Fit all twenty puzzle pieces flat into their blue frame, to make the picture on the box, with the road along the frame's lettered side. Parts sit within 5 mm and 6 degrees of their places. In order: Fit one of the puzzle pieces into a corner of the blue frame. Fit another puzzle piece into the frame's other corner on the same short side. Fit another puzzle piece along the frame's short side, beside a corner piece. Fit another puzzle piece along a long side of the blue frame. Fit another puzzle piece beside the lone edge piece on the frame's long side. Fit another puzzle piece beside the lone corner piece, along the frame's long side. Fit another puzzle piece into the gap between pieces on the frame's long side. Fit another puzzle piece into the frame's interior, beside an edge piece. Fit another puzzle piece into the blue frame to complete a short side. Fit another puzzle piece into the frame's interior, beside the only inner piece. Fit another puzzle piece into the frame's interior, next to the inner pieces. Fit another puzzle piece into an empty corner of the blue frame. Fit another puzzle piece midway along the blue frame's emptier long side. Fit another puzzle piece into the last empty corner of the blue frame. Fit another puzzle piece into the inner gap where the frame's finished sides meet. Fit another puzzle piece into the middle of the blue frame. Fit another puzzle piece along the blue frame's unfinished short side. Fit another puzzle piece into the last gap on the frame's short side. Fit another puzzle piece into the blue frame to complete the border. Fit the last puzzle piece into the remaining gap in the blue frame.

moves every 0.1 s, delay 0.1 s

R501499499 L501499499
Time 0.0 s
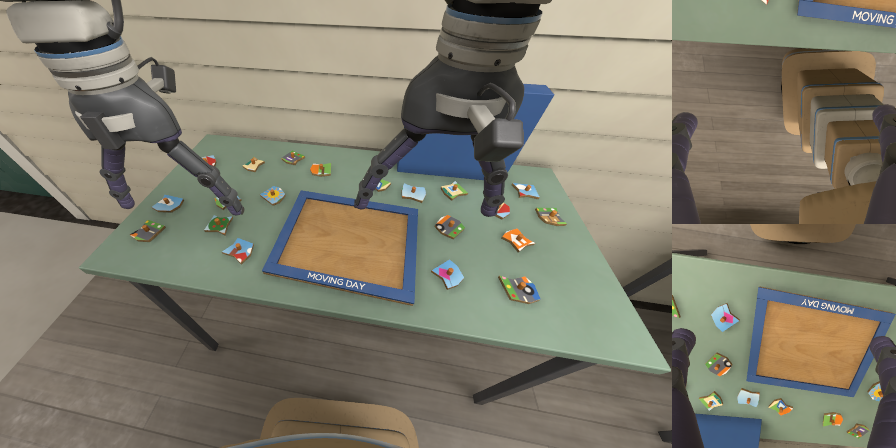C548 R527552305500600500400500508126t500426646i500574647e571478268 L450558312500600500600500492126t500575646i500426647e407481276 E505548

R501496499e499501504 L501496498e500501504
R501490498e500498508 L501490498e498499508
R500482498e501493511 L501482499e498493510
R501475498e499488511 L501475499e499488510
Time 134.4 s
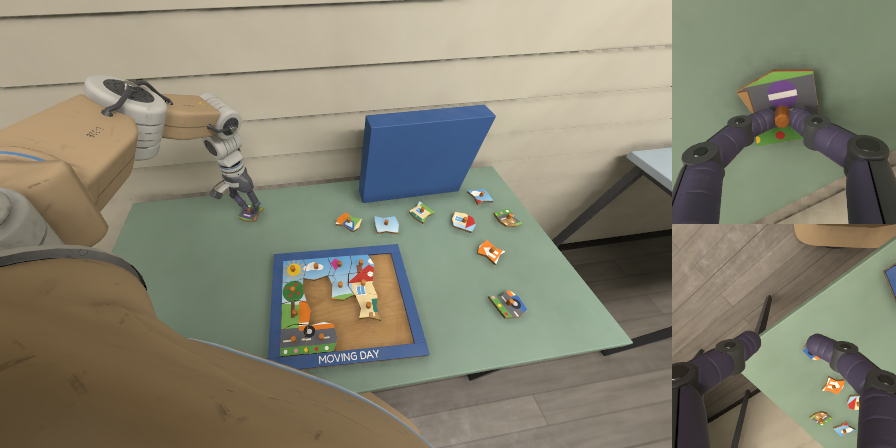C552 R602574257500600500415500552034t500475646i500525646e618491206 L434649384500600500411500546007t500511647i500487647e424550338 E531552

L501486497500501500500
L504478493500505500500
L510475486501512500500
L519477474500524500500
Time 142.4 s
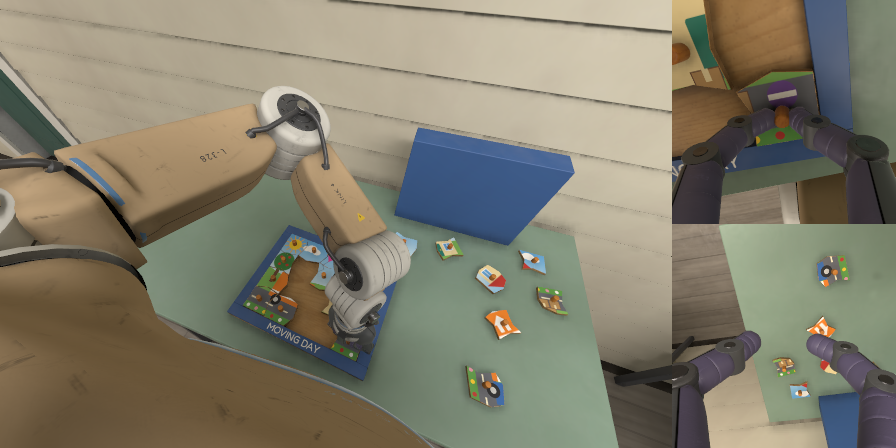C552 R602575257500600500415500552034t500475646i500525646e617491206 L507647289500600500582500443007t500511647i500487647e484549327 E531552

R486530505500494500500 Lt500501500i500499500
R480543507500492500500 Lt500503500i500497500
R476551508500491500500 L499498500t500505500i500495500
R475554509501490500500e499525542 L499497499t500515499i500486499
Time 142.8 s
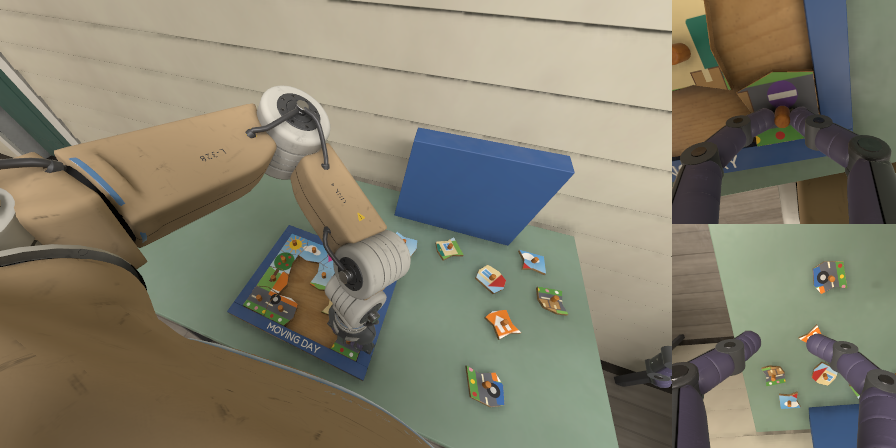C552 R597586259500600499411500546034t500475646i500525646e619496214 L507647289500600500582500443011t500513647i500485648e484549327 E531552

R475553509501490500500e496527542 L499491499t500512499i500490499
R476554508501490500500e494533542 L498485500
R476554508501490500500 L495479504
R476554509501490500500e493549537 L492474509499499500500
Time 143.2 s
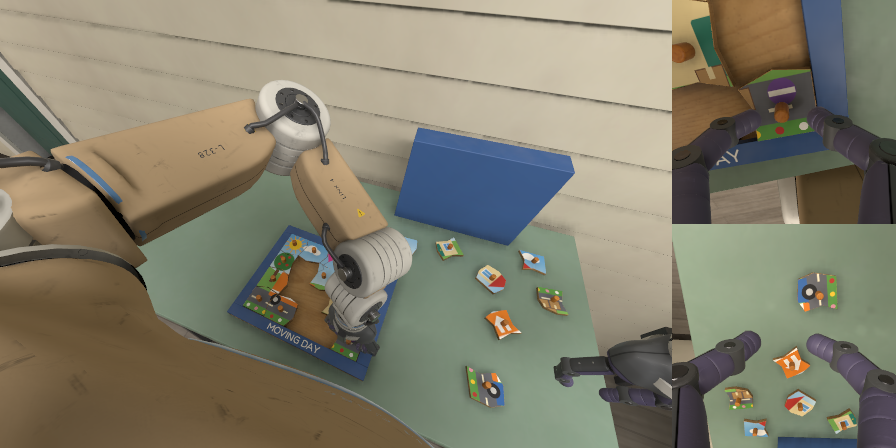C552 R588609263500600499406500533034t500475646i500525646e617507231 L507644289500600500582500443034t500526646i500475647e484546327 E531552

R476553509501491500500e492551532 L487468518
R477550508501491500500 L481463526
R482536506502493500500e492537516 L478457530
R488523503502495500500e496528508 L477451532
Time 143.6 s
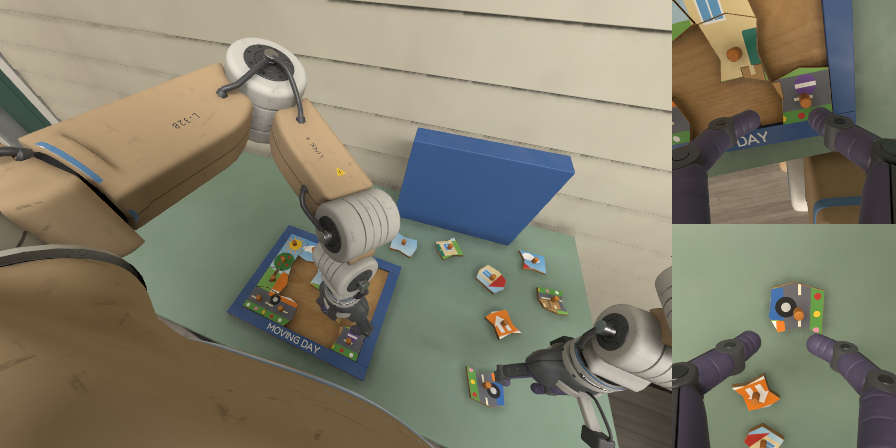C552 R578631266500600499402500520034t500475646i500525646e613526245 L503632295501600500583499444035t500526646i500474646e475536333 E531552

R495510501e499517502 L477449531
L477448531
L478448532e450455496
L478448532e450456491
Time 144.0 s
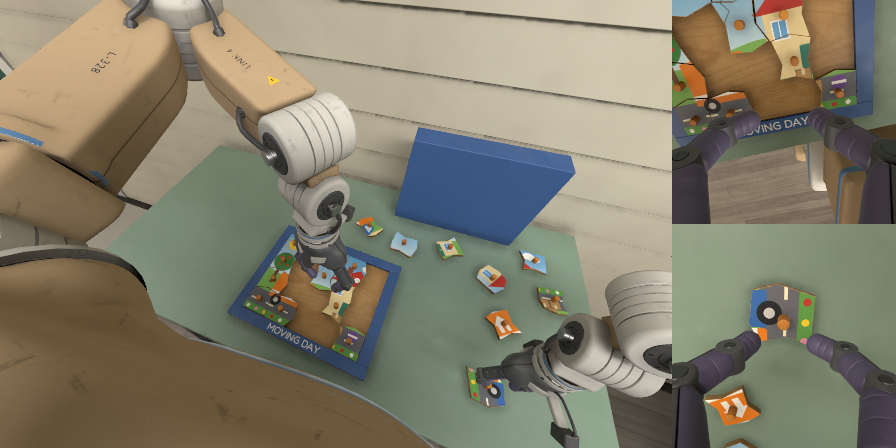C552 R576638267500600500401500516034t500475646i500525646e612534247 L494611309501600500583499444035t500526646i500474646e455518338 E531552

L477448532e452461485
L477449532e457466481
L478448532e463467477
L481452528e473473478
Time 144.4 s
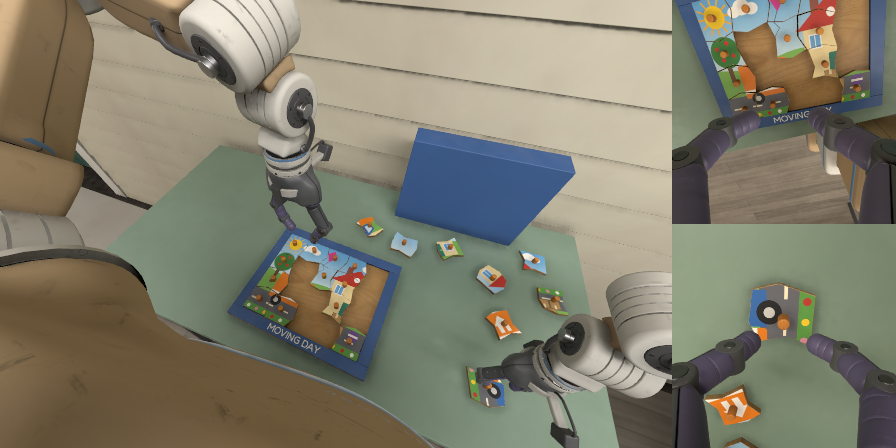C552 R576638267500600500401500516034t500475646i500525646e613534247 L484590323501600500583499444035t500526646i500474646e434502332 E531552

L485463521e484482484
L491476514e494487489
L496488507
L499495501
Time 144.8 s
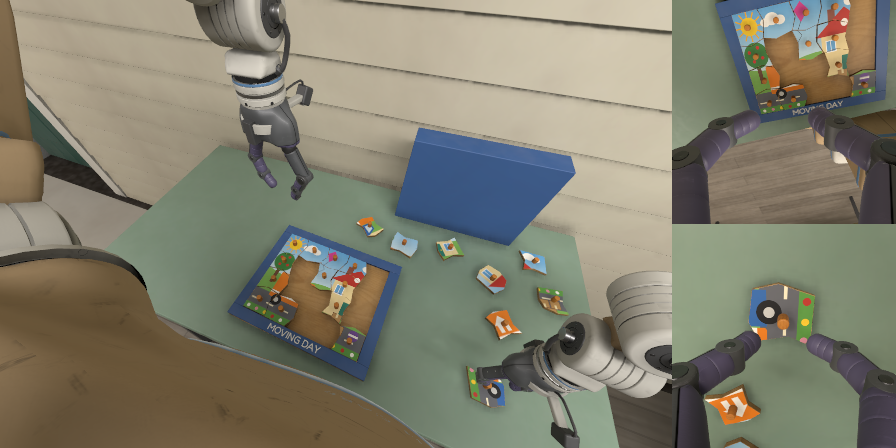C552 R576638267500600500401500516034t500475646i500525646e613534247 L478575332501600499583499444035t500526646i500474646e425493325 E531552

hold
hold
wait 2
L501499498
hold
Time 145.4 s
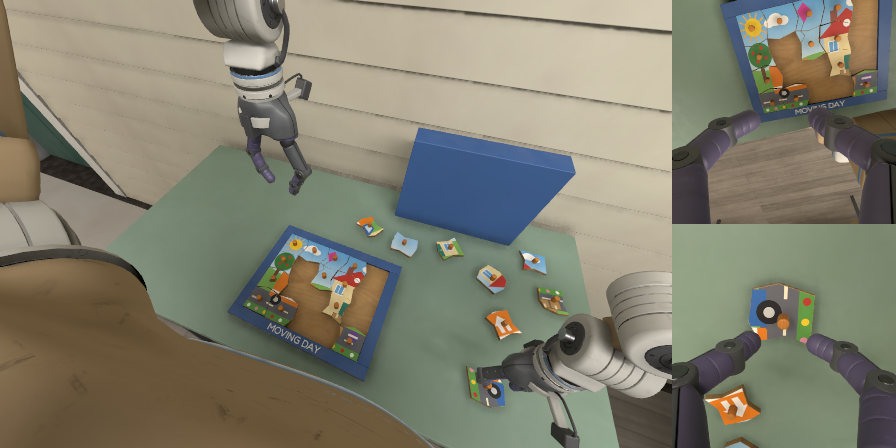C552 R576638267500600500401500516034t500475646i500525646e613534247 L478574333500600499583499444035t500526646i500474646e425492325 E531552

hold
hold
R501510500500500499500t500505500i500495500
R501521501
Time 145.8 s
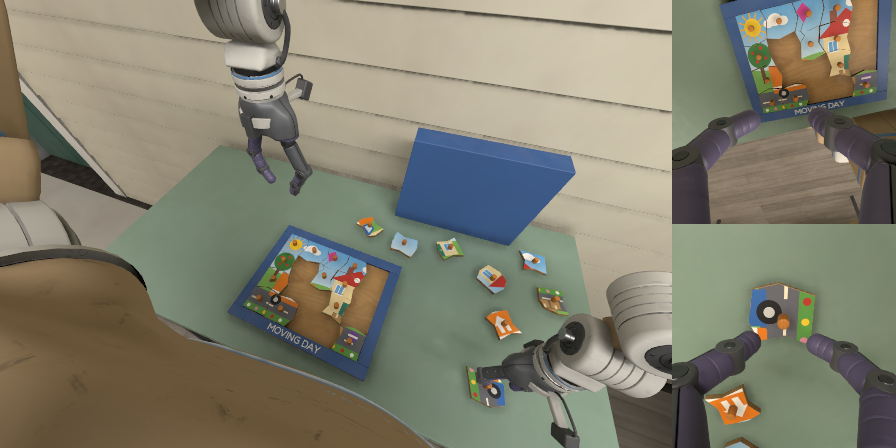C552 R576638267500600500401500516034t500475646i500525646e613534247 L478574332500600499583499444035t500526646i500474646e425492325 E531552

R501525500t500505500
R501522500t500505500i500495500
R501514499t500504500i500495500 L501498498
R500507499t500504500
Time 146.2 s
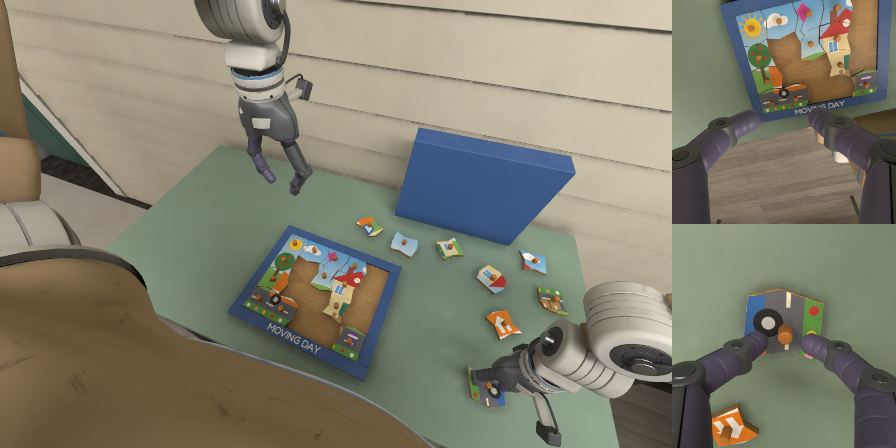C552 R576647268500600500401501516022t500481646i500519646e611541248 L478574332500600499583499444035t500526646i500474646e425492325 E531552

R500502499t500504500i500495500
Rt500504500i500495500
Rt500504500i500495500
Rt500505500i500495500
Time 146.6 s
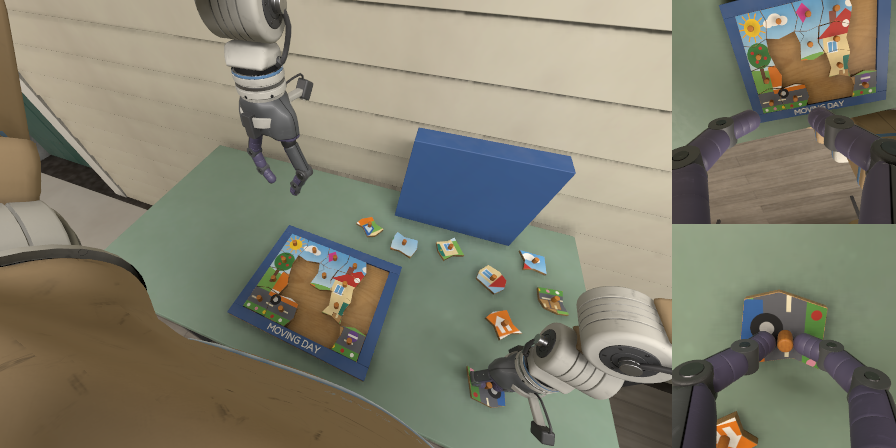C552 R576649268501600500401501516011t500486646i500514647e611543248 L478574332500600499583499444035t500526646i500474646e425492325 E531552

Rt500501499i500497499
Rt500504498i500493497
hold
Rt500506498i500493497
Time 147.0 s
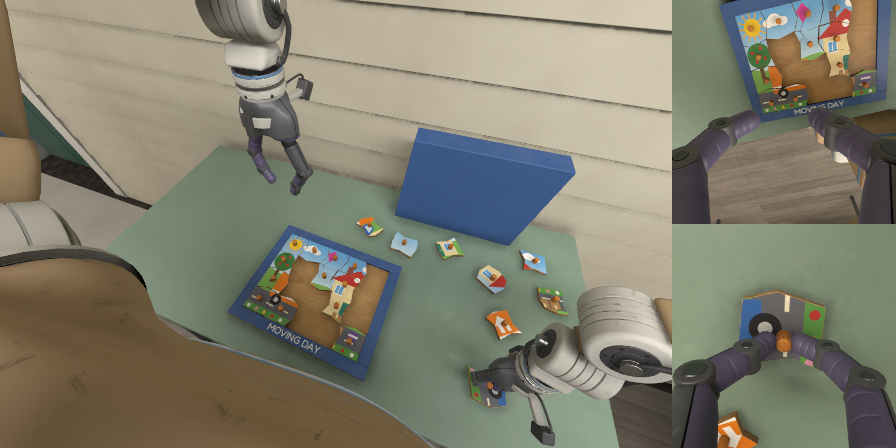C552 R576649268501600500401501516008t500487646i500512647e611543248 L478574332500600499583499444035t500526646i500474646e425492325 E531552

hold
hold
R500493499
R496486499500498500500
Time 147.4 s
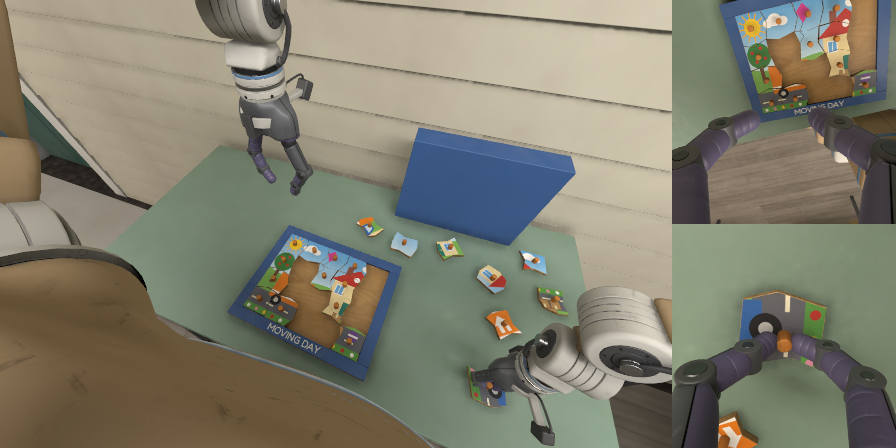C552 R576649268501600500401501516008t500488646i500512647e611543248 L478574332500600499583499444035t500526646i500474646e425492325 E531552

R475479498500489500500
R452476498499479501500e471486525
R441478498499473500500e458485532
R443483498500473500500
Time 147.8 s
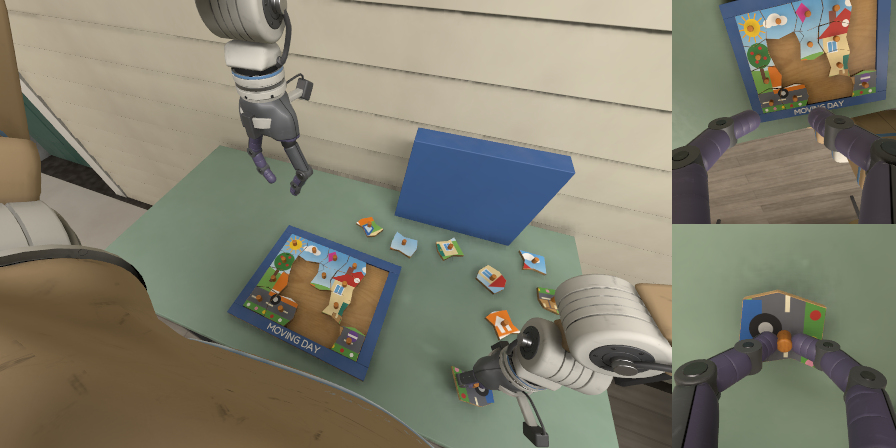C552 R563641268500600500400500496008t500488646i500512647e606539253 L478574332500600499583499444035t500526646i500474646e425492325 E531552

R463490498500483500500
R486495498
hold
R502499499500500501500
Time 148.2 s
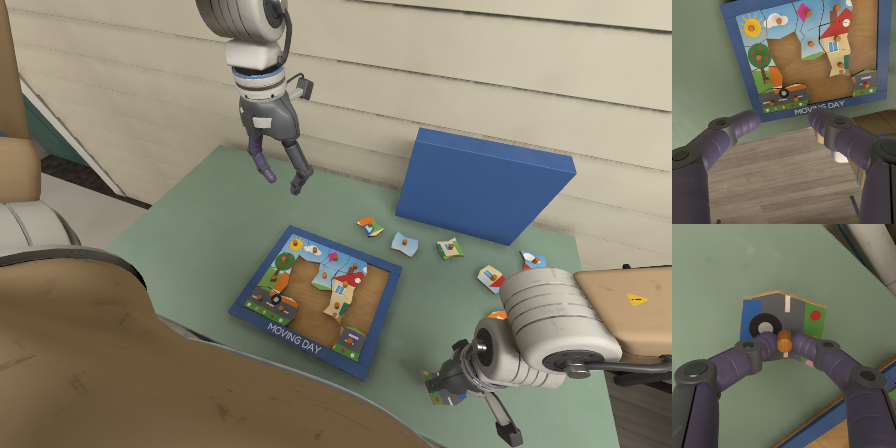C552 R551637267500600500403500476008t500488646i500512647e593536261 L479574332500600499583499444035t500526646i500474646e426492324 E531552

hold
L499499499
hold
R500499498 B500501506
